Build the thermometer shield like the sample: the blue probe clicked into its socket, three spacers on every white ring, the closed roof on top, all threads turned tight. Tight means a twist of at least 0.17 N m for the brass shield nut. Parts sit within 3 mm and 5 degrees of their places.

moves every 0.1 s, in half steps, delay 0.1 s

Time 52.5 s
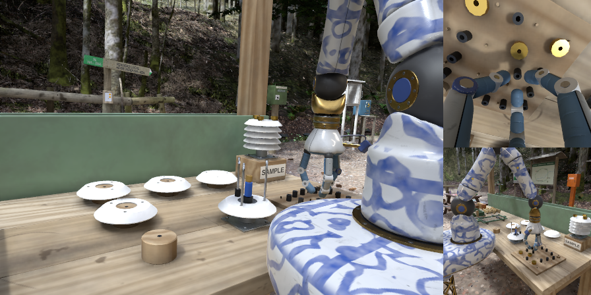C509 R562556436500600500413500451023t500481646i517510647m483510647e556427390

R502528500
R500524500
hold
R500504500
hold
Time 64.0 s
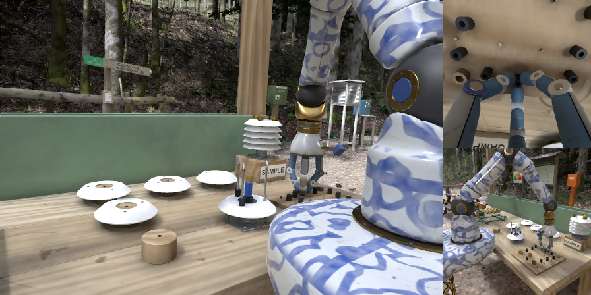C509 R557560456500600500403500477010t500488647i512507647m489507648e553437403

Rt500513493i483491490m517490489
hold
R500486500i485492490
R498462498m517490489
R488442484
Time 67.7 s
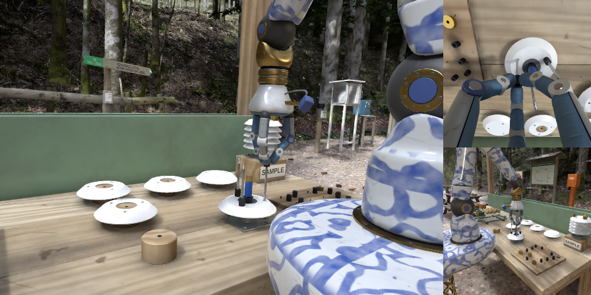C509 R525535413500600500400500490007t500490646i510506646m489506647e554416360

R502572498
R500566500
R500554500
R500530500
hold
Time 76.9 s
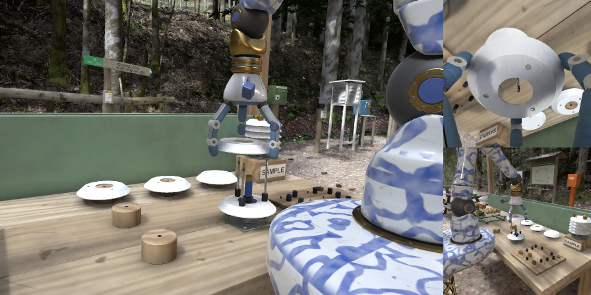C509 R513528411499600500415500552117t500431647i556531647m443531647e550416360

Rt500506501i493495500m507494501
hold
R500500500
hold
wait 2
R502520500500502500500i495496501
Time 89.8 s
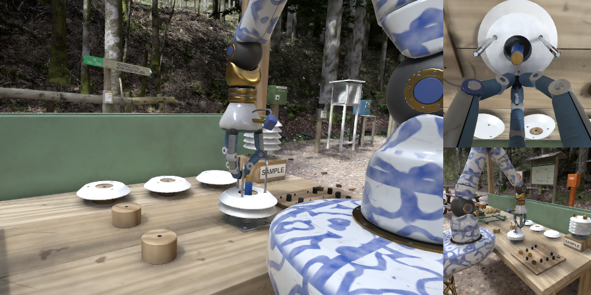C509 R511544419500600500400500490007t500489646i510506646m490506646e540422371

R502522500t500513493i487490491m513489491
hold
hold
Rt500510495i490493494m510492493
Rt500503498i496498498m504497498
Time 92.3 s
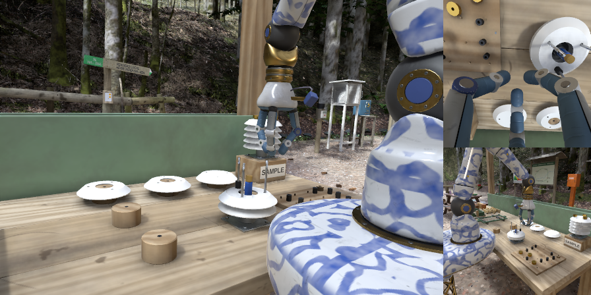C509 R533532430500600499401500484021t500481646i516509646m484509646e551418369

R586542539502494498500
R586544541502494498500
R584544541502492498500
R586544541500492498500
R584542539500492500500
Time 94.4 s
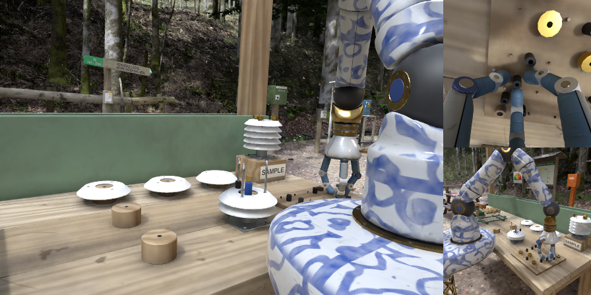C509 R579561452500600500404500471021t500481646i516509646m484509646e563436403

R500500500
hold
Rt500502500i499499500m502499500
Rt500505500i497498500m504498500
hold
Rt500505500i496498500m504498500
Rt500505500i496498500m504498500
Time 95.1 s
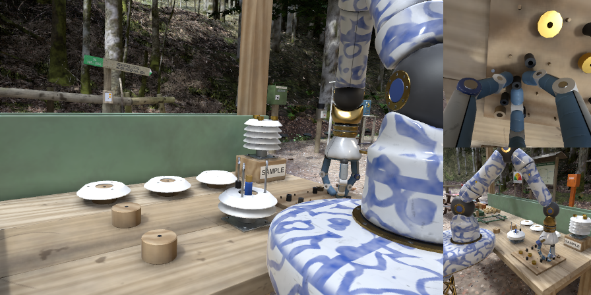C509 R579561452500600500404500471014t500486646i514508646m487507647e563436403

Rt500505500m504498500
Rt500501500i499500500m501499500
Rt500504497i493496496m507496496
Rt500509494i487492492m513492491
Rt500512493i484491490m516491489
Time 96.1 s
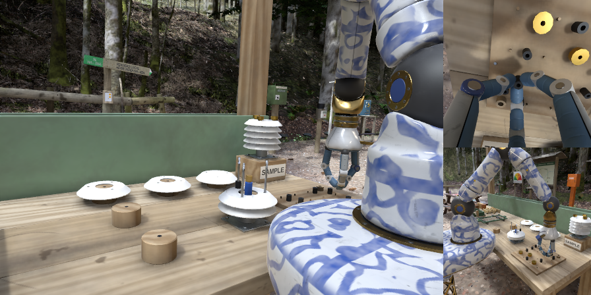C509 R578554451500600501404500471007t500490645i511506646m491505645e562433399

R427448449498506500500
R421456445498506500500
R417458443500508500500
R417460441500508500500i485490491m515494492
R417460441498508502500
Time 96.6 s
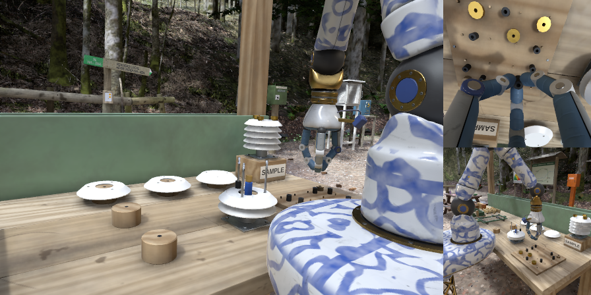C509 R557540436501600501403501477007t500490645i511506646m491505645e555422380

R417460443498508502500
R417460441498508500500
R417460441498506500500
R415466441498506502500i484491490
R413476439498508502500
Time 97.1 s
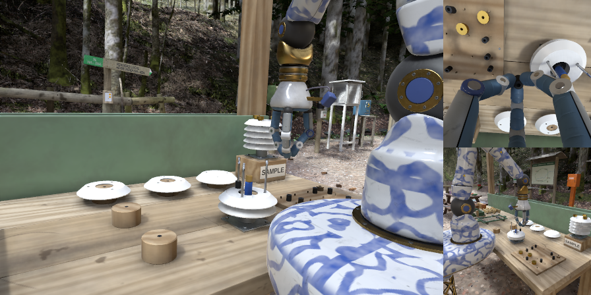C509 R533529418501600501401501485007t500490645i512506646m491505646e556416359

R413484439498508502500
R415492439498508502500
R431496451
R450498465498504500500
R474498482
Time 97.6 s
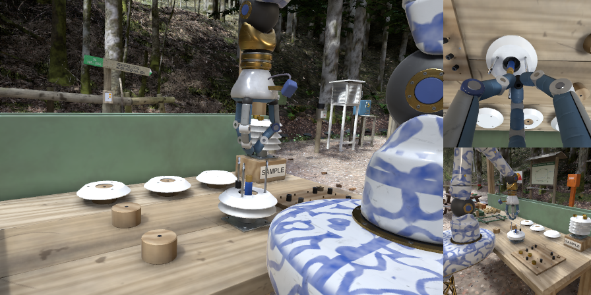C509 R514527405501600501401501490007t500490645i512506646m491505646e556415355

hold
R498500500
hold
R500500500500500502500
hold
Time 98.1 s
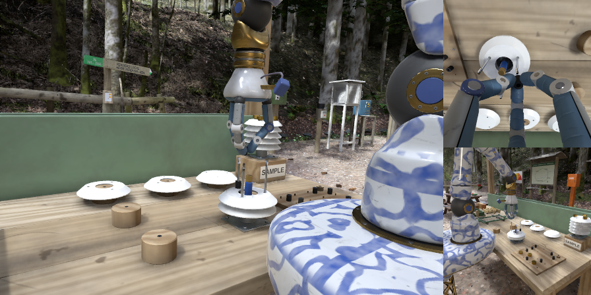C509 R512527404500600500400500491007t500490645i512506646m491505646e555415355

hold
R500508502
R500518504
R500518502
R500514500
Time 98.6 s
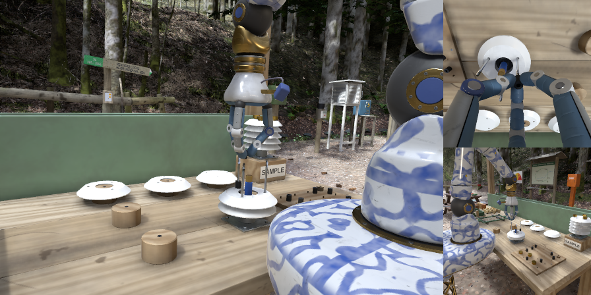C509 R512529404500600500400500491007t500490645i512506646m491505646e554415356

R502512500
R500510500
R500506500t501510495i483490489m514495492
hold
hold
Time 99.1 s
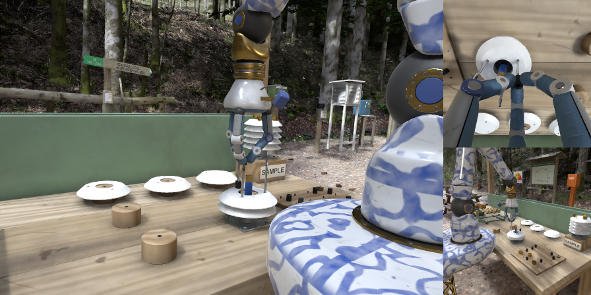C509 R512532404500600500400500491007t500490645i511506646m491505646e553416358

R500520500
R500540500
R500554502
R502560500
R500552500
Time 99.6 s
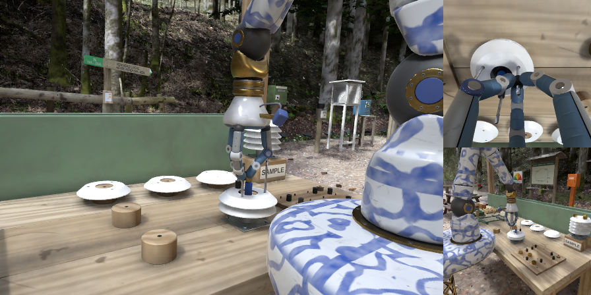C509 R512541404500600500400500491007t500489646i511506646m491505646e548417362

R500540500
R502522498
hold
R500500500
hold
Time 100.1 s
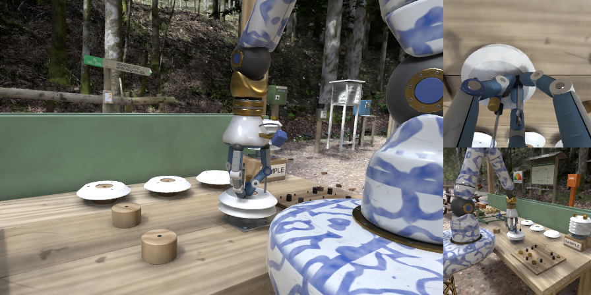C509 R512548404500600500400500491007t500490646i511506646m491505646e543420367

Rt501508496i487493492m511496494
Rt500503499i496498498m504499498
Rt500499500i501500500m499500500
Rt500499500i501500500m499501500
Rt500498500i501501500m499501500
Rt500498500i502501500m498501500
Rt500496500i503502500m497502500
hold
Rt500497500i501501500m497502500
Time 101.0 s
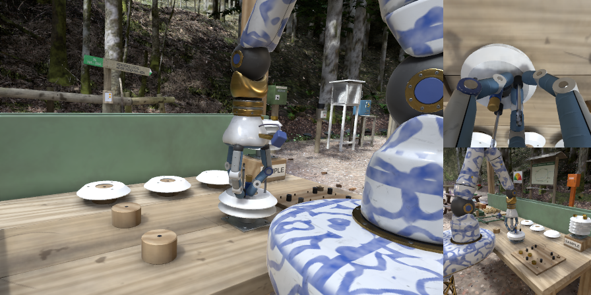C509 R512548404500600500400500491016t500485646i515508646m487507646e542420367

Rt500497500i501501500m497502500
R500494500
R500470500
R500442500m499500501
R500418500
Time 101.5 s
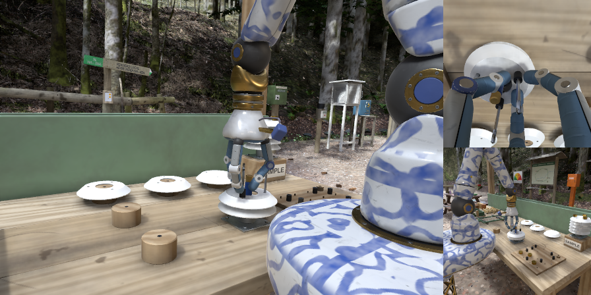C509 R512544404500600500400500491021t500481646i516509646m484509646e544419366

R504406502
R532424518t500500501
R562456535
R583488547
R591512551
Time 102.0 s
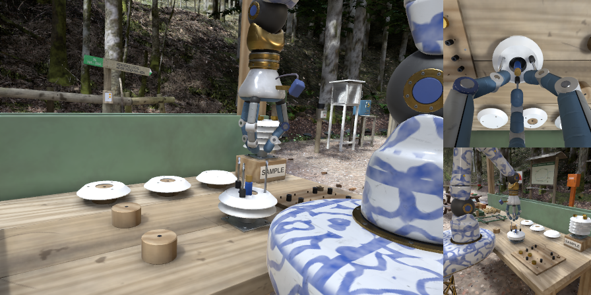C509 R521526409499600500400499491022t500481647i516509646m483509647e557415355

R593530553
R591538551
R589544549
R589548549
R589550551
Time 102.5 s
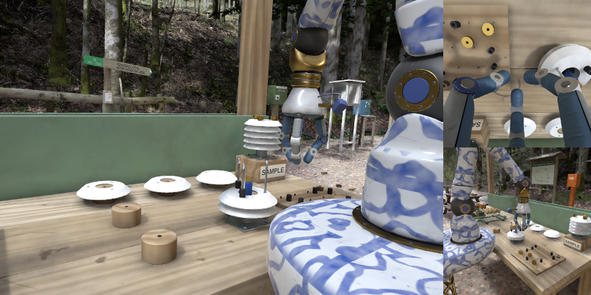C509 R546535423499600499400499491022t500481647i516509646m483509647e557416363

R587548549
R587548549
R587550547e505532576
R587550547502500498500
R583546545
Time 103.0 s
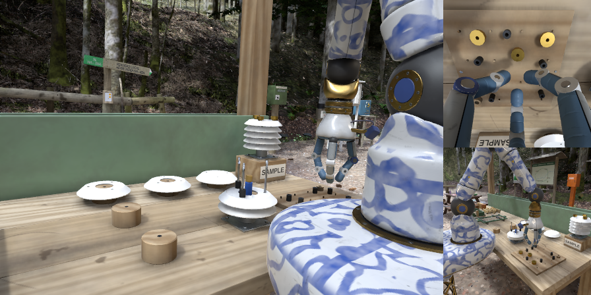C509 R569548436499600499400499491022t500481647i516509646m483509647e556423383

R568538537
R548528527
R524514514
hold
hold
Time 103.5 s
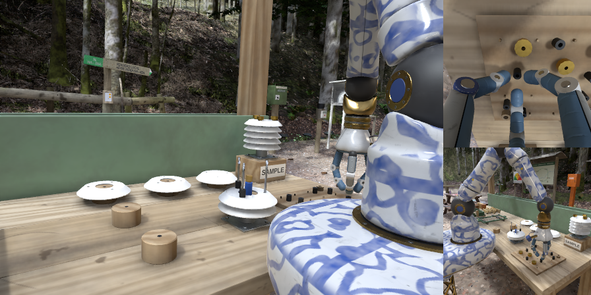C509 R583556444499600500400499491022t500481647i516509646m483509647e562430396

hold
hold
R500512500
R500526500
R502528500
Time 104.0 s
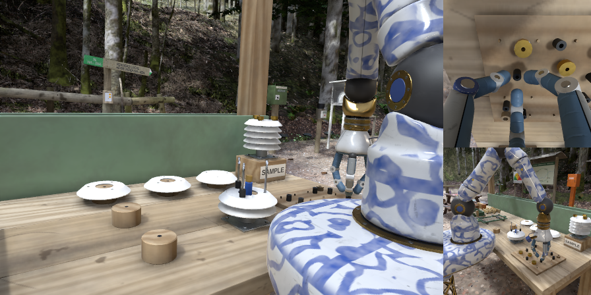C509 R582557444500600500400500491022t500481647i516509646m483509647e562431397

R502524498
hold
hold
R500500500
hold
Rt500504500i499499501m503498500
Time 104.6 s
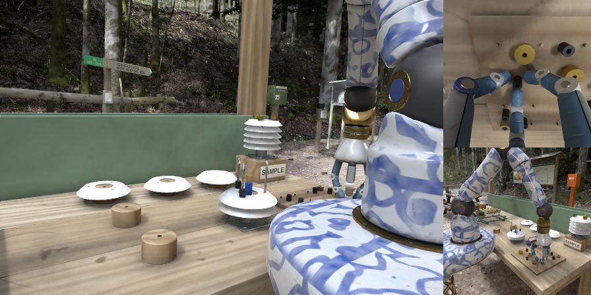C509 R583561443500600500400500491022t500481647i516509646m483509647e563433400

Rt500506500i497498501m505497500
Rt500506499i496498500m505497499
Rt500506500i495497500m505497500
Rt500505500i495497500m505497500
Rt500501500i495497500m502499500
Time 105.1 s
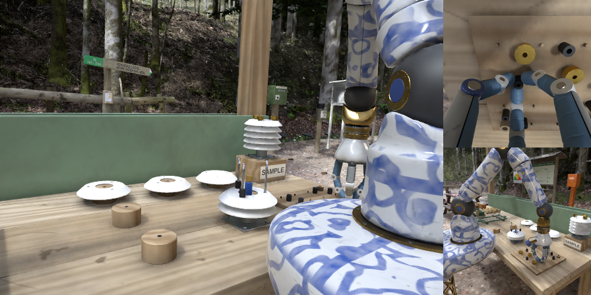C509 R583561443500600500400500491010t500488647i513507647m488506647e563433400

Rt500504497i494497496m506497496
Rt500509495i488493492m512493492
R498496500t500514492i484491488m517491488
R498474498t500513493i484491490m516491490
R492452496m516492490
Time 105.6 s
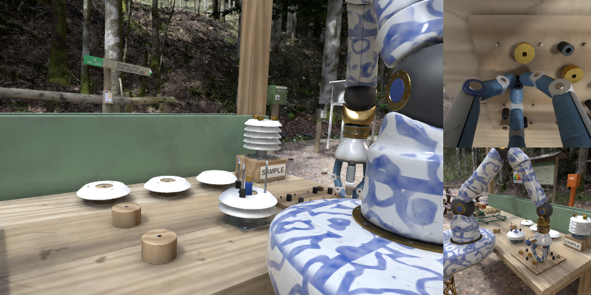C509 R583560443500600500400500491007t500490646i511506646m490505646e563433399

R470442484
R444442471
R426450461
R420456459
R418460457
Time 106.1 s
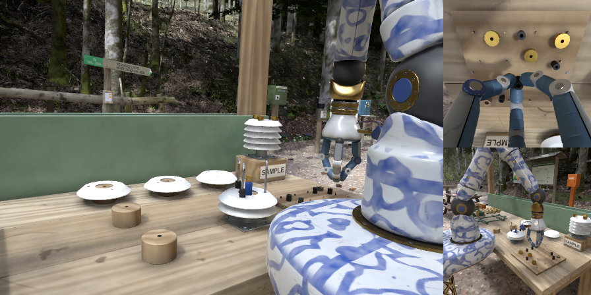C509 R569546436500600501400500491007t500490646i511506646m490505646e558424385

R418460457498500500500
R418460457
R416460457
R416460457
R418462457
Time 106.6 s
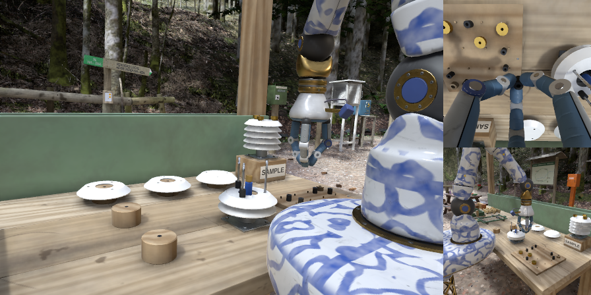C509 R547535424501600501400501491007t500490646i511506646m490505646e555417367

R418464457i485490491m516494491
R420468457
R436478467
R454488477
R476496488
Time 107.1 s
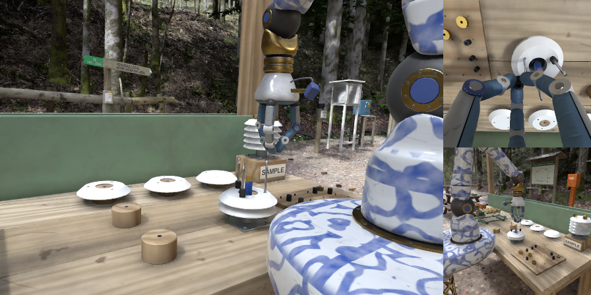C509 R527527414501600501400501491007t500490646i511506646m490505646e557415357

hold
hold
hold
hold
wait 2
R500508500
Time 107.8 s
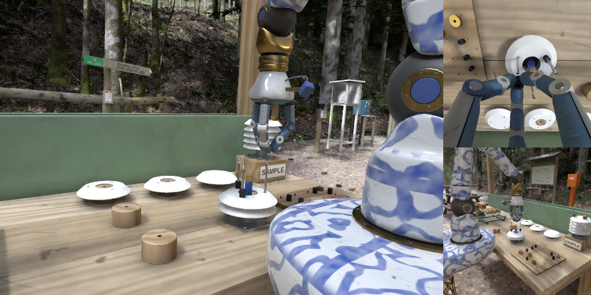C509 R525527413500600500400500491007t500490646i511506646m490505646e557415357

R502516500
R502518500
R502514500
R500512500
R500510500
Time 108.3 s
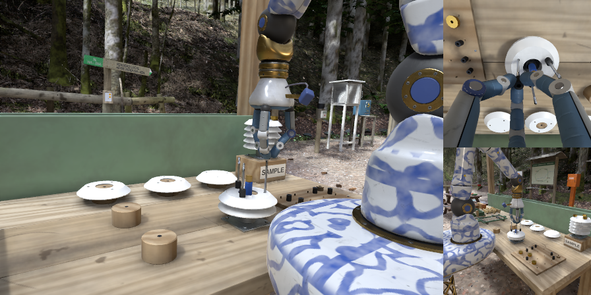C509 R525530413500600500400500491007t500490646i511506646m490505646e555416359

R500506500
hold
hold
R500520500t500511494i484490490
R500542500
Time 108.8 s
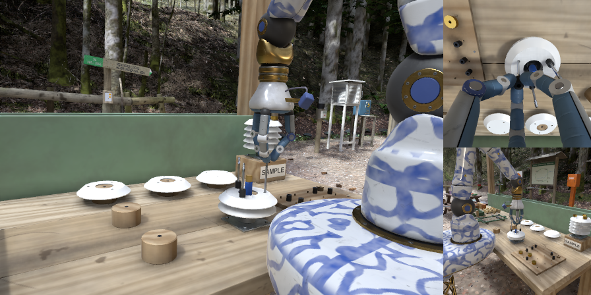C509 R525532413500600500400500491007t500490646i511506646m490505646e554416359

R500554500
R500558500
R500552500
R500540500
R502522500
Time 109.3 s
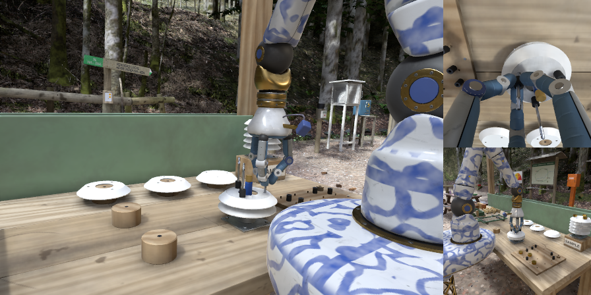C509 R525545413500600500400500491007t500490646i511506646m490505646e547419368

hold
hold
hold
hold
hold
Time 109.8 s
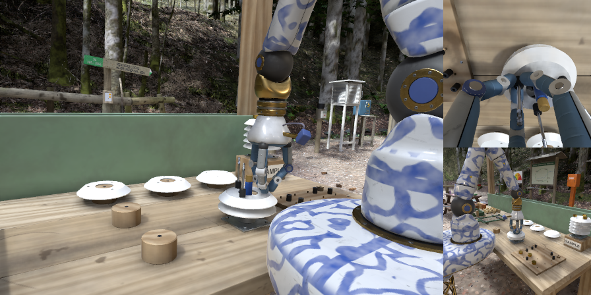C509 R525548413500600500400500491007t500490646i511506646m490505646e546420370

hold
hold
R500500500500504500500t500507496i489494493m510495494
R500500500500506500500t500502499i497498499m502499499
R500500500500508500500t500499500i501500500m499500500
R500500500500508500500t500499500i501501500m499501500
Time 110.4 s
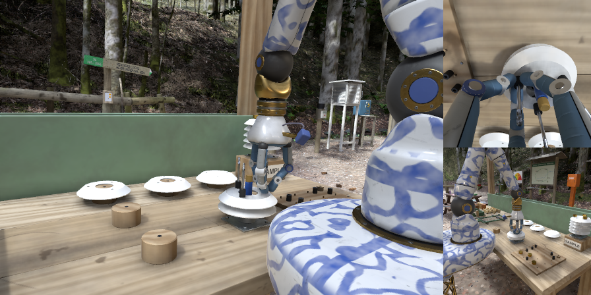C509 R525548413500600500400500493008t500490646i512506646m489506646e546420370

R500502500500508500500t500498500i502501500m499501500
R500496500500508500500t500498500i502501500m498501500
R500472500t500492500i506503500m494504500
R500446500t500487500i510506500m490506500
R500426500t500483500i513508500m486508500
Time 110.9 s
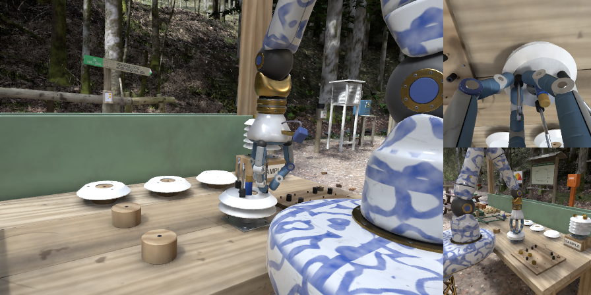C509 R525546413500600500400500500016t500485646i515508647m486508646e547419368

R498416502t500482500i515509500m484509500
R484422512500506500500t500482500i516510500m483510500
R468438524500512500500t500482500i516510500m483510500
R446470539498516500500t500483500i516510500m484510500
R433498549498520500500t500483500i516509500m484510500
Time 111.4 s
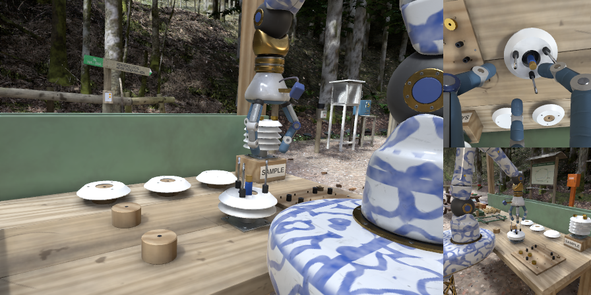C509 R522526416500600501400500504068t500458647i536521647m464520647e555416359

R425510555500524500500t500483500i517509500m484509500e435522549
R427512555500524500500t500482500i517509500m484509500e432526545
R427512553502524502500t500484500i516509499m484509499
R427516553502524502500t500487500m489506500
R431524551500524502500t500493500
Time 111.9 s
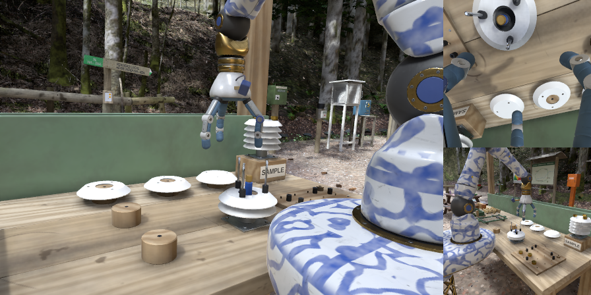C509 R503527430501600500403501526125t500430647i562535647m440535647e538422371

R433534551500524502500t500497500m498501500
R437544547502524500500
R438552545502524502500
R440556543502524502500
R442556543502524502500
